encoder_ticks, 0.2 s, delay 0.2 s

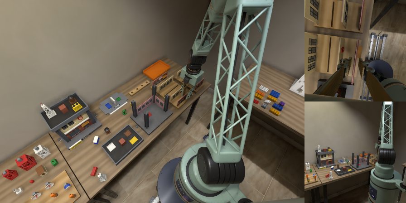R joints 122 30 132 0 18 -133, -264 -470 64, 0 0 -100, -19 98 0, 30. Torso joints 30. Base. Camera 343 -22 930, -33 -49 -80, -83 55 1
3435,2389,3546,2047,2258,538,30,30,0,0,2048

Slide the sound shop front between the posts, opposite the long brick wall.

3435,2389,3546,2047,2258,538,0,30,0,0,2048
